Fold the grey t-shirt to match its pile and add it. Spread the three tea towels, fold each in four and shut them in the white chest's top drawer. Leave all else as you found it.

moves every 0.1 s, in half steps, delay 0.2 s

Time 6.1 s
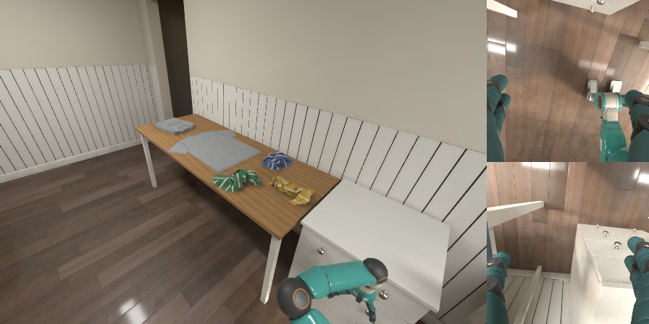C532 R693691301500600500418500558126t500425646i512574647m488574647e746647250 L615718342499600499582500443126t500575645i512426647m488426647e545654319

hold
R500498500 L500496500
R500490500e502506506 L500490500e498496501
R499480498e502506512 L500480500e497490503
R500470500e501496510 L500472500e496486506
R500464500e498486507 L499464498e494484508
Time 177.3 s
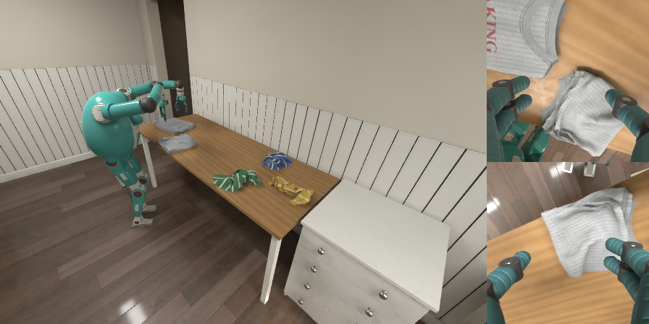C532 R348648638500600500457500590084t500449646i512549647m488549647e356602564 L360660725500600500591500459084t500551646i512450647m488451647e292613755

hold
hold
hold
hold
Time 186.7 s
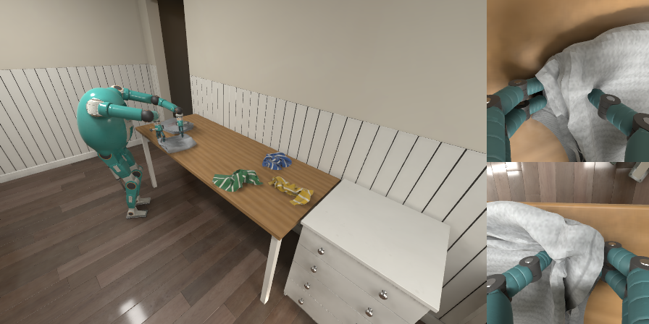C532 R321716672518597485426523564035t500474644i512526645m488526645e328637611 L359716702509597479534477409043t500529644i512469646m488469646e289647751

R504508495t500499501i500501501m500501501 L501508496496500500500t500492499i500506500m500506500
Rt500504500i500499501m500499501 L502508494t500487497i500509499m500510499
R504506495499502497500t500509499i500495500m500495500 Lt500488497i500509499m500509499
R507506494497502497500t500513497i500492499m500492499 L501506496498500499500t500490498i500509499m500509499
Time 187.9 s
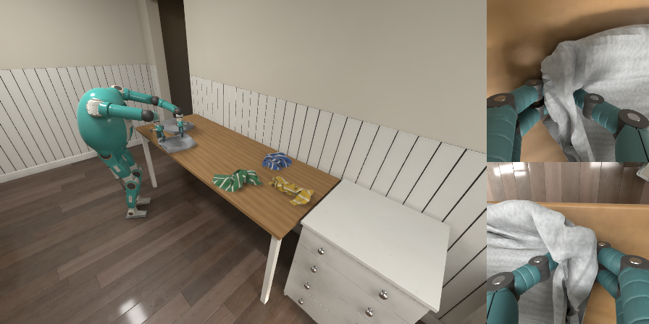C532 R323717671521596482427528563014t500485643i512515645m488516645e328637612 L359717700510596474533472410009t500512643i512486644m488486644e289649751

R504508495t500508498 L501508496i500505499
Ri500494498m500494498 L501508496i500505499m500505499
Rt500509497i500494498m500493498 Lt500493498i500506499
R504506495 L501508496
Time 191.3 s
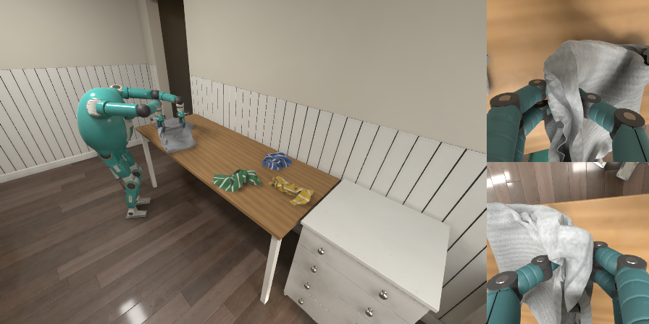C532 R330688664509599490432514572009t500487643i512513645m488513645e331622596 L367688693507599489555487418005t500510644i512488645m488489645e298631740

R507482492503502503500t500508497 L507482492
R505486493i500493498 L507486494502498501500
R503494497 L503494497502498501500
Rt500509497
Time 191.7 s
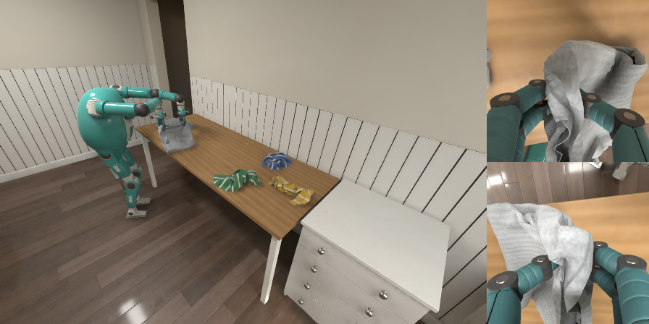C532 R332683662506599492433510574009t500487644i512513645m488512645e331619591 L369683691506599492558489419005t500510644i512488645m488488646e301627734

R500500500
hold
Ri500493497m500493498
Rt500509496i500492497
Rm500492498
Rt500510496
R500500500t500512495i500491497m500491497 L502498501t500489496i500509497m500509497
R503490497t500517492i500487495m500487495 L505490498t500484492i500513495m500513495
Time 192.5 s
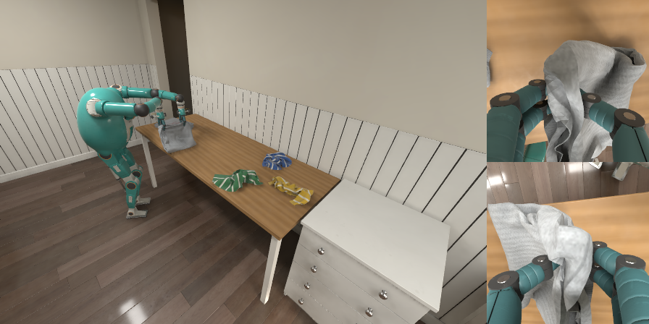C532 R333682662507599492433510574008t500487644i512512645m488512646e331619591 L369683691506599492559490420005t500510644i512488645m488488646e301626733

R507480492502500501500t500518491i500486494m500486494 L507478492t500483491i500514494m500514494
R511468487i500486494 L510466491502498501500i500515494
R512460485503498503500i500486494m500486494 L511460489503496503500
R513454484503496503500 L511452487
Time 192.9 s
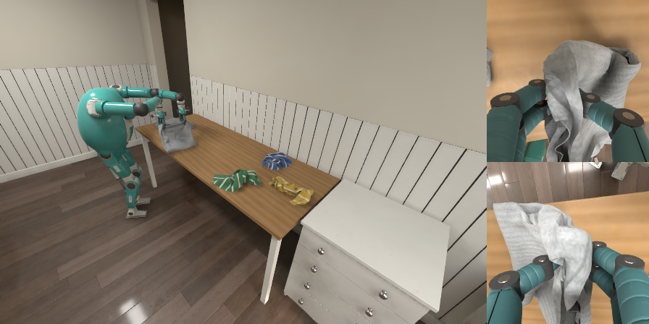C532 R334678660506600493433509574007t500488644i512512646m488512646e331617589 L371679690506600493559491420004t500509644i512488646m488489646e302624731

R513450484503496503500e495470479 L511450489504498501500
R512448485503498503500e495468481 L507448492504498501500
R512450485503498503500 L507448494503496503500
R511450487503498503500 L504448495503496503500
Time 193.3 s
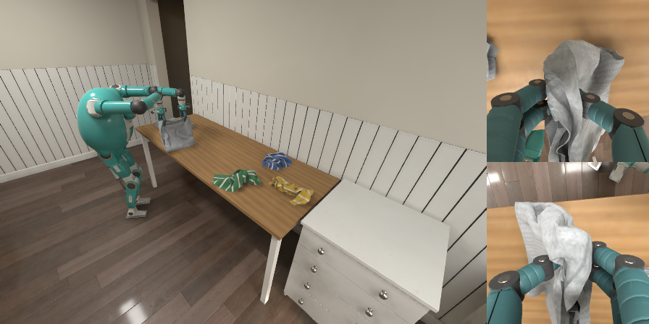C532 R337668657504600496431506572007t500488644i512512646m488512646e330612584 L373668688504600495561494421004t500509644i512488646m488489646e303617723

R509450488501498503500 L501448496504496501500
R506446490502494501500 L500446500504492501500
R504446491502490501500 L497446501502486501500
R502446490501488503500 L492446503501484503500
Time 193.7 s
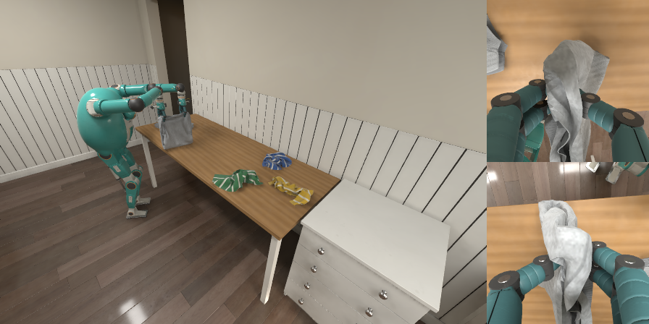C532 R339657655503600498429504570007t500488644i512512646m488512646e328607582 L373656687503600498564497423004t500509643i512488646m488489646e303610716

R500444489501488503500 L489444506501482503500
R499444491501488503500 L484444507501482503500
R499446491501490503500e491470496 L481446510501482503500
R499448491501490503500e489462496 L481448510502482501500
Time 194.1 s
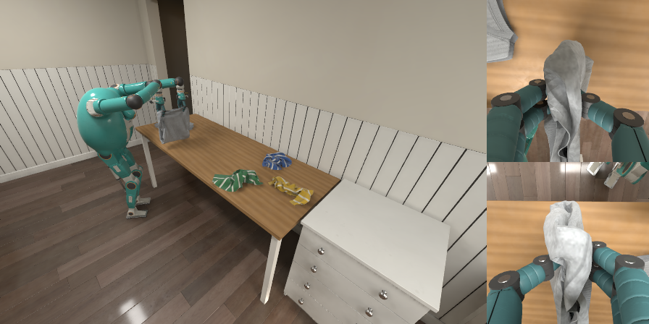C532 R339644653501600499423501564007t500488644i512512646m488512646e327602580 L371644688501600499574498432004t500509643i512488646m488489646e302603714

R498450493500488500500e487458495 L479450511502482501500
R498458495500484500500e488466497 L477458510501480503500
R497460497499482502500e487468499 L474460511499478502500
R497460497499478502500e487466501 L470460512500476500500
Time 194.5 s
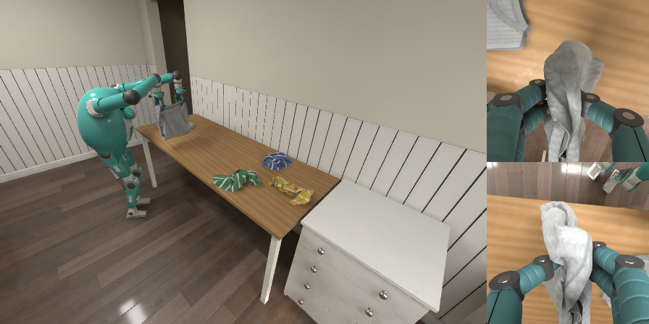C532 R339634651501600500417501556007t500488644i512512646m488512646e324594579 L366634691500600500582500443003t500509643i512488646m488489646e300598718

R498464499500474500500e490474503 L466464515500474500500e487478544
R498466499500474500500e489474502 L462466515499474502500e479468548
R496466500500474500500e487470501 L457466517499474502500e474460550
R496468500500474500500e490476503 L453468516499474502500e468458548
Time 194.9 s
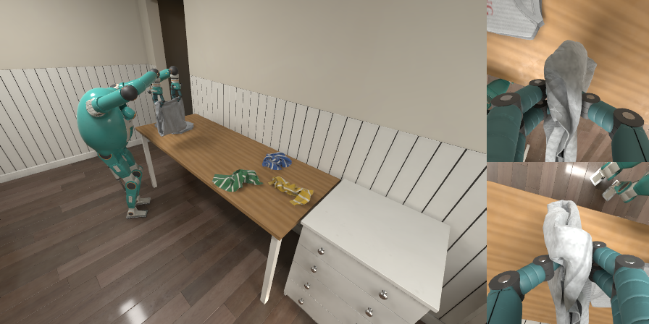C532 R339626651500600500409500540007t500488644i512512646m488512646e322587580 L359626693501600500592499460003t500509643i512488646m488489646e297592728

R496470500500472500500e490478503 L450470517500472500500e464456548
R496474500500472500500e488476504 L449474516500472500500e464460548
R497478501500474500500e492482503 L449478515499474502500e462462541
R497482501500474500500e496490505 L450482513499472502500e464468537
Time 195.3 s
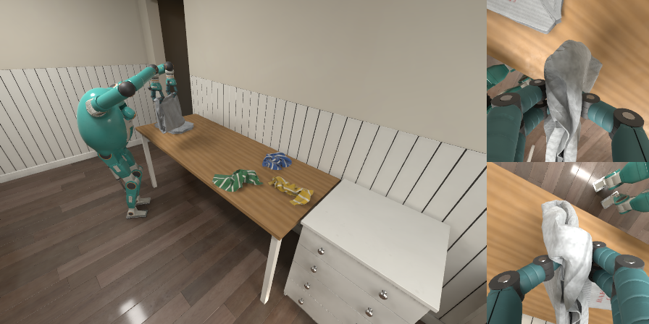C532 R338620651500600500402500521007t500488644i512511646m488512645e319582581 L349620697501600500598499479003t500509643i512488646m488489646e290583739

R497484503500472500500e493486506 L450482513499472502500t500484492
R498486506500470500500e491482507 L449486510499470502500
R497488507500470500500e494488509 L448488507499470502500
R499490508500472500500 L452490507500472500500
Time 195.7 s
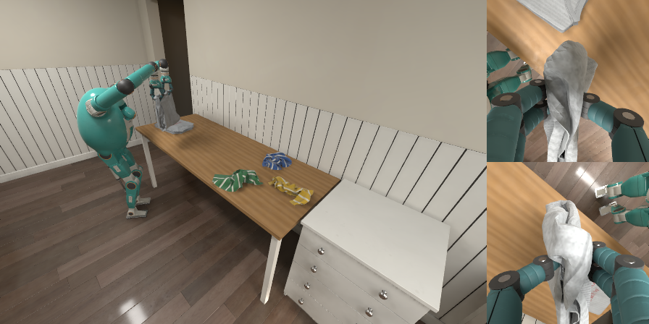C532 R337616652500600500400500500006t500488644i512511645m488512645e318579582 L338616700500600500600500500003t500509643i512488646m488489646e283578747

R499494508500474500500 L457494505500476500500
R500496506500480500500 L466496504499480502500
R500496504500486500500 L473496502499484502500
L485498500m500514494
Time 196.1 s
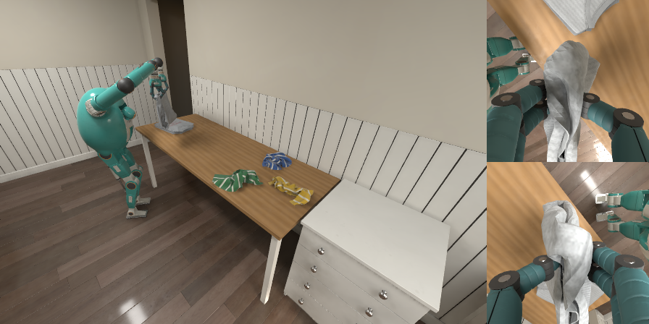C532 R337614654500600500402500481006t500488644i512511645m488511645e318579584 L328615701500600500598500519003t500509643i512488646m488489646e277575752

R500500500
hold
hold
R500500500498498499500
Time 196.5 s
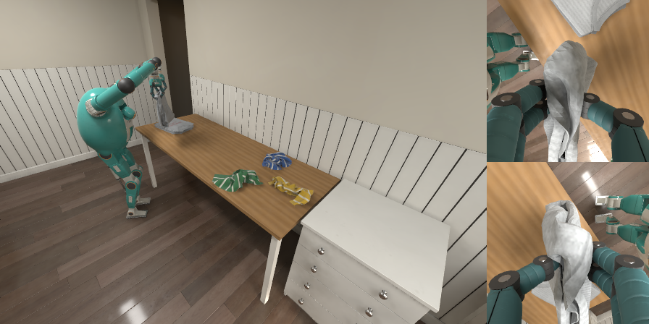C532 R337614654500600500402500479006t500488644i512511645m488511645e318579584 L326614701500600500598500522003t500509643i512488646m488489646e276575753

E499494
R498500499500500500500 E495473
E488441
E481410
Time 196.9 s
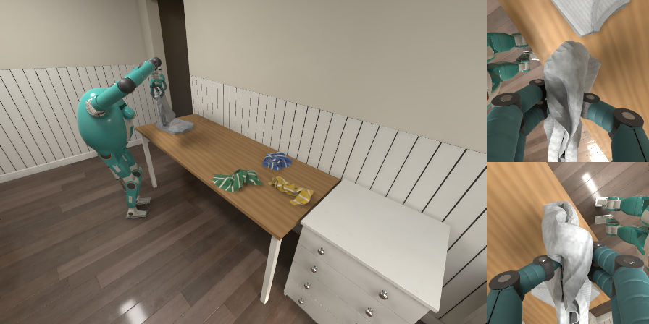C532 R337614654500600500402500478006t500488644i512511645m488511645e318579585 L326614701500600500598500522003t500508643i512488646m488489646e276575753

E476391
E476391
E480409
E487442
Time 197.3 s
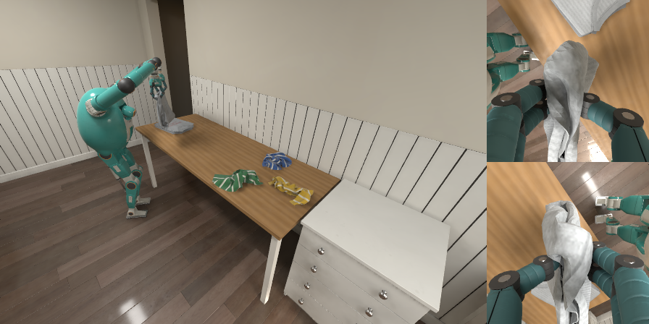C532 R337614654500600500402500478006t500488644i512511645m488511645e318579584 L326614701500600500598500522003t500509643i512488646m488489646e276575753

hold
hold
hold
hold
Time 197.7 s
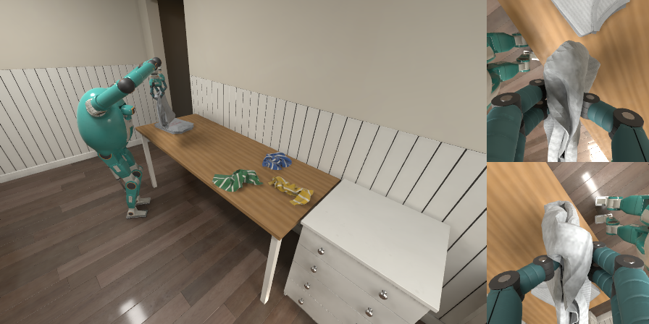C532 R337614654500600500402500478006t500488644i512511645m488511645e318579584 L326614701500600500598500522003t500509643i512488646m488489646e276575753

hold
hold
hold
hold
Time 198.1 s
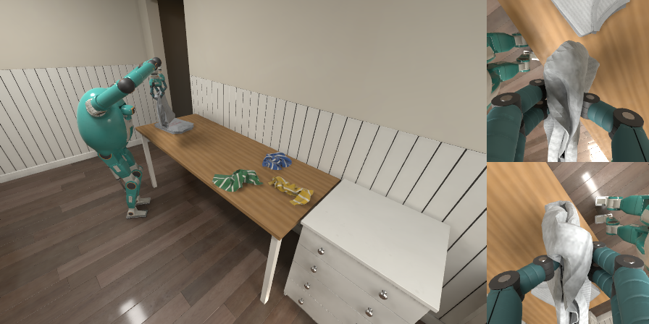C532 R337614654500600500402500478006t500488644i512511645m488511645e318579584 L326614701500600500598500522003t500509643i512488646m488489646e276575753

hold
B499502499
B496505498
B491510497
B487514495
B484519493
R498498502 B481523491
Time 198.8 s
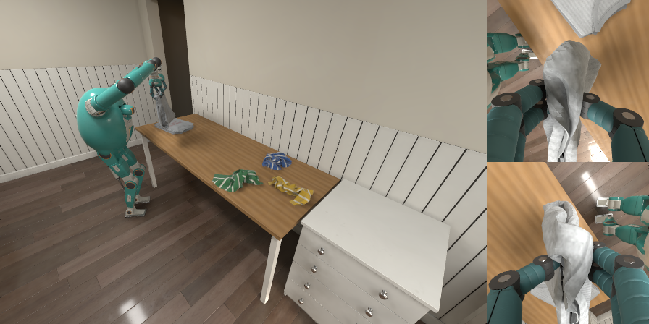C532 R334615655500600500402500479006t500488644i512511645m488511645e314579586 L324615702500600500598500521003t500509643i512488646m488489646e273575755

B478526490
B475529489
B473532489
B471535488
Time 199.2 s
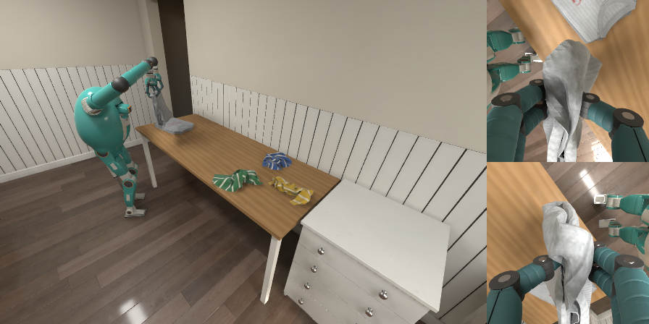C532 R325614660500600500402500481006t500488644i512511645m488511645e304579591 L316614707500600500598500519003t500509643i512488646m488489646e267575761

B470537487
B469537486
B468538486
B468538486
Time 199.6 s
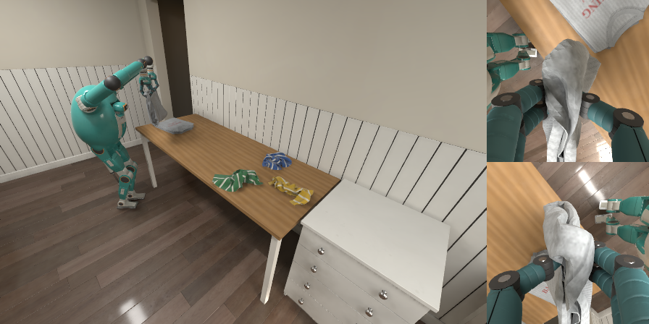C532 R309614668500600500401500485006t500488644i512511645m488511645e286579600 L302614715500600500599500515003t500509643i512488646m488489646e255575771

B469537486
B470536486
B471535487
B472533488
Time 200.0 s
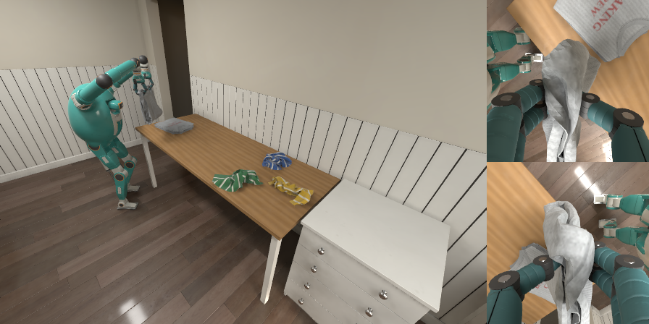C532 R290614679500600500401500490006t500488644i512511645m488511645e262579613 L285614727500600500599500510003t500509643i512488646m488489646e240575786

B474531489
B477528490
B480524491
B483520492
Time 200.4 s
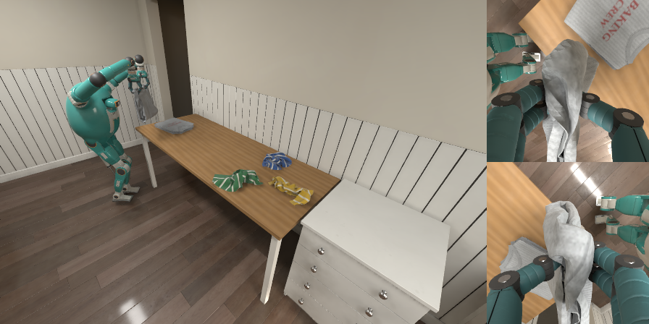C532 R277614688500600500400500493006t500488644i512511645m488511645e247579623 L273614736500600500600500507003t500509643i512488646m488489646e231575796

B486516494
B490511496
B494507498
hold
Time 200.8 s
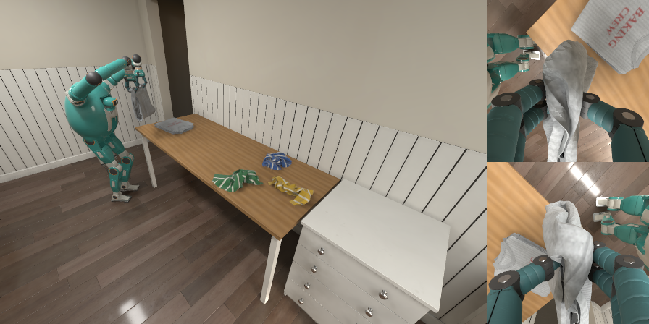C532 R269614693500600500400500495006t500488644i512511645m488511645e238579628 L267614741500600500600500505003t500509643i512488646m488489646e226575802

B499502498
B499505496
B498510494
B497514492
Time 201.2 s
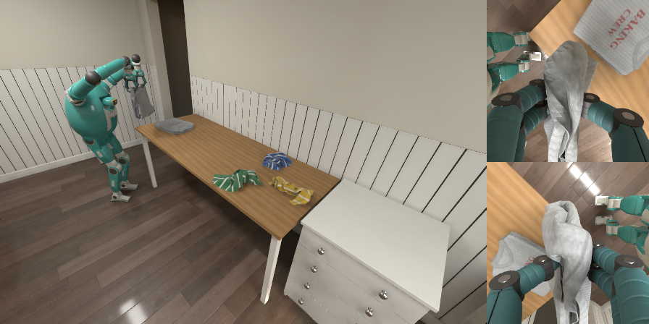C532 R268615694500600500400500496006t500488644i512511645m488511645e237579629 L266614742500600500600500504003t500509643i512488646m488489646e226575803

B496517489
B495521487
B494524485
B494527483
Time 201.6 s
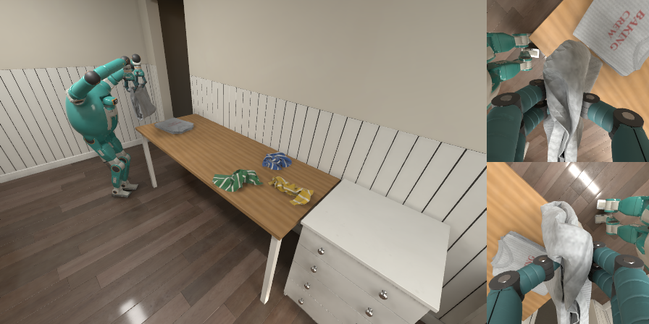C532 R265614697500600500400500499006t500488644i512511645m488511645e232579634 L265614745500600500600500501003t500509643i512488646m488489646e226575808

B494530481
B493532480
B493534478
B493536477
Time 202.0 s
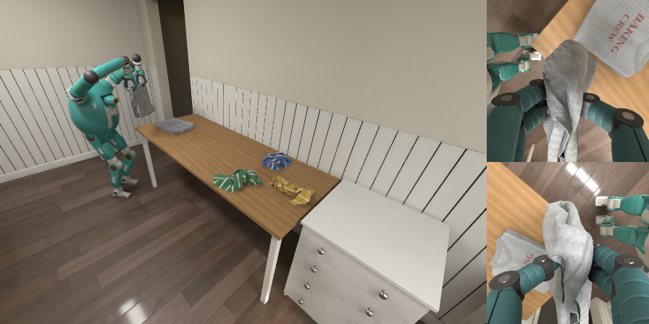C532 R261614704500600500400500504006t500488644i512511645m488511645e225579643 L263614752500600500600500496003t500509643i512488646m488489646e228575817

B492537476
B492538476
B492539475
B492539475
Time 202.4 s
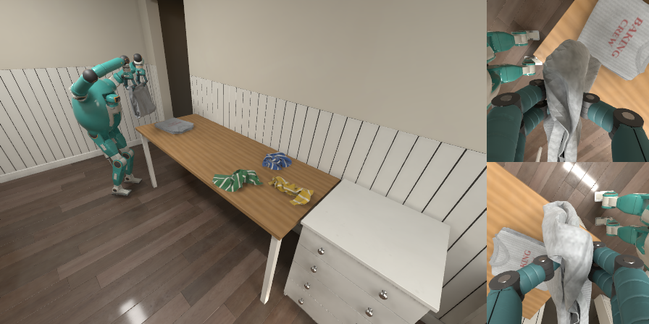C532 R257614711500600500400500510006t500488644i512511645m488511645e218579651 L262614759500600500600500490003t500509643i512488646m488489646e231575825

B492538476
B492537476
B492537477
B492535478
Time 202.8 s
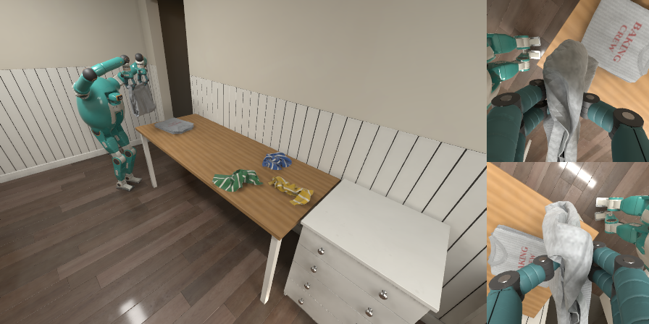C532 R252614722500600500402500518006t500488644i512511645m488511645e207579667 L261614769500600500598500482003t500509643i512488646m488489646e236575839

B493533479
B494531480
B494529481
B494526483
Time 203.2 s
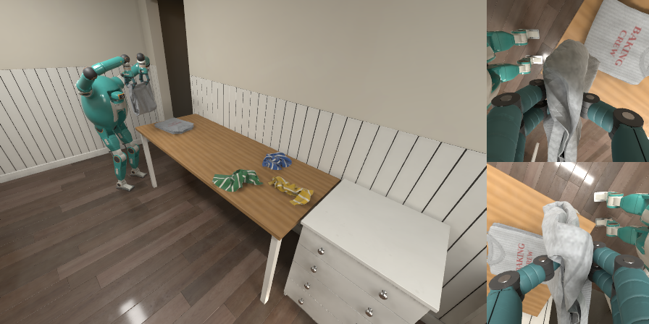C532 R248614732500600500403500525006t500488644i512511645m488511645e200579679 L260614778500600500597500475003t500509643i512488646m488489646e240575848

B495523486
B496519488
B496516490
B497512492
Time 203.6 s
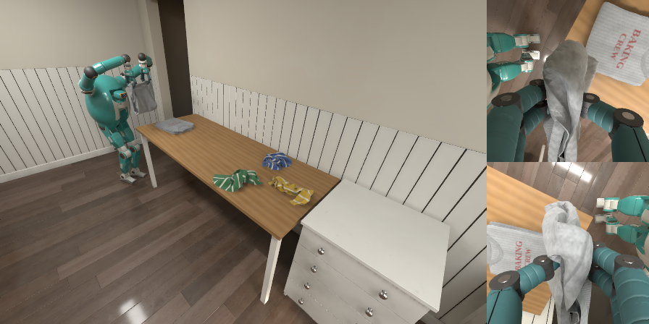C532 R247614738500600500404500529006t500488644i512511645m488511645e197579686 L261614783500600500596500471003t500509643i512488646m488489646e243575853

B498508495
B499504497
B501502499
B503504498
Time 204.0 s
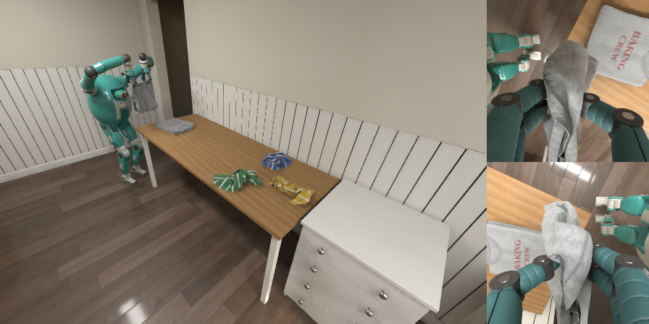C532 R246614741500600500405500531006t500488644i512511645m488511645e194579690 L261614786500600500595500469003t500509643i512488646m488489646e244575857

B507509495
B510514492
B513518490
B516522487
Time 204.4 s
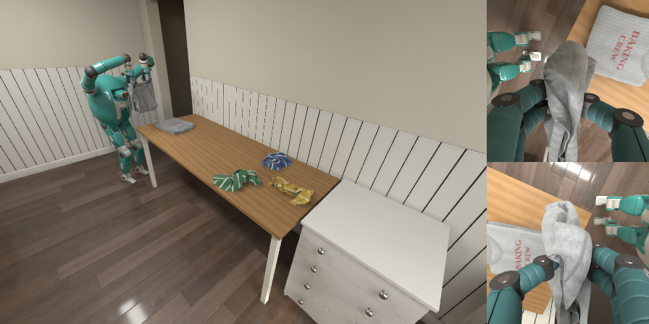C532 R247614741500600500405500532006t500488644i512511645m488511645e196579692 L263614786500600500595500468003t500509643i512488646m488489646e249575858

B520526485
B522529483
B524532482
B526534481
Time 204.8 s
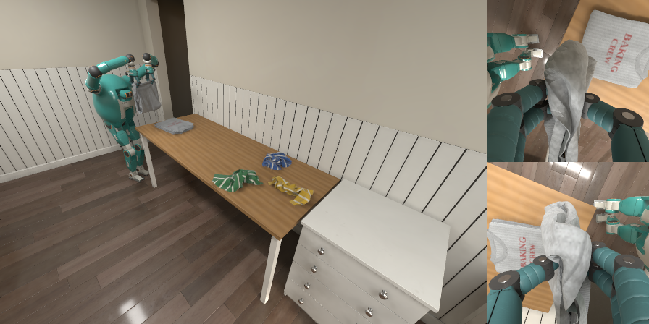C532 R254614744500600500407500536006t500488644i512511645m488511645e201579697 L271614789500600500593500464003t500508643i512488646m488489646e258575861

B527535480
B528536479
B528536478
B528536478
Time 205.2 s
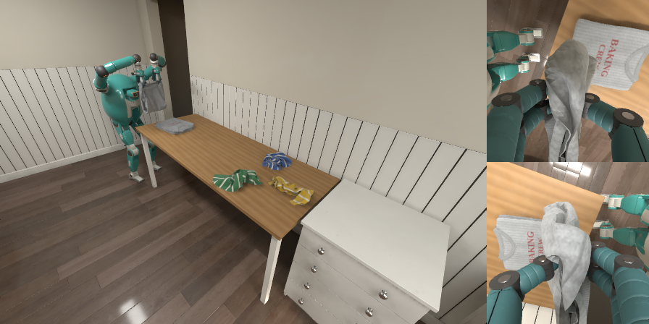C532 R268614750500600500409500542006t500488644i512511645m488511645e213579707 L288614793500600500591500458003t500508643i512488646m488489646e282575866

B527536479
B526535480
B525533481
B524530482
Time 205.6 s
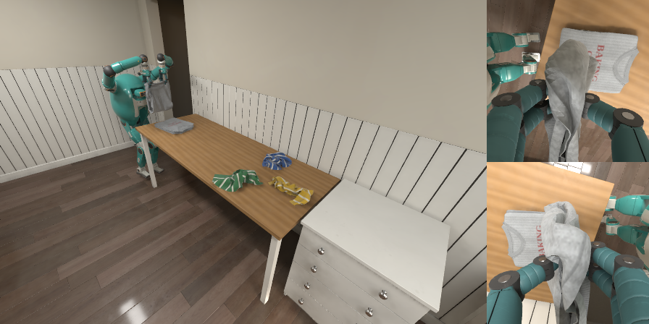C532 R280614753500600500412500547006t500488644i512511645m488511645e221579712 L302614796500600500588500453003t500508643i512488646m488489646e298575868

B521528484
B518524486
B515521488
B512516491
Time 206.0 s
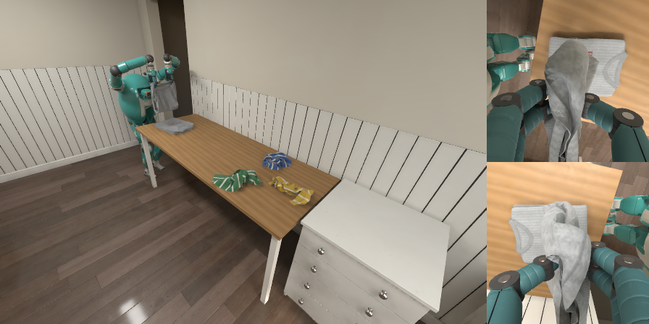C532 R293615756500600500415500552006t500488644i512511645m488511645e232579720 L318614797500600500585500448003t500508643i512488646m488489646e319575870

B509512493
B506508496
hold
hold
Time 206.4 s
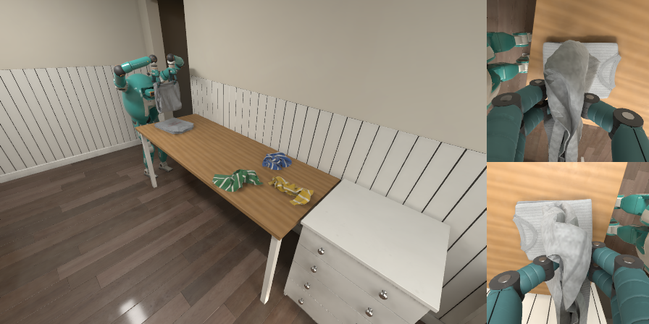C532 R298614758500600500416500554006t500488644i512511645m488511645e236579722 L324614798500600500584500446003t500508643i512488646m488489646e327575870

hold
hold
hold
hold
